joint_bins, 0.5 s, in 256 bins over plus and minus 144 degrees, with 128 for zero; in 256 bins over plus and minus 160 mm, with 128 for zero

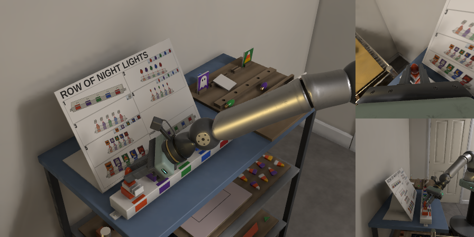R joints -33 62 -17 58 39 6 -22, 835 347 967, 79 27 -56, 32 -95 -1, 21. Torso joints 537. Base. Camera 493 1014 1703, 24 -76 -61, -95 -30 0

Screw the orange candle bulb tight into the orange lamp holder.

115 142 91 116 121 148 179 41 127 128 128 128
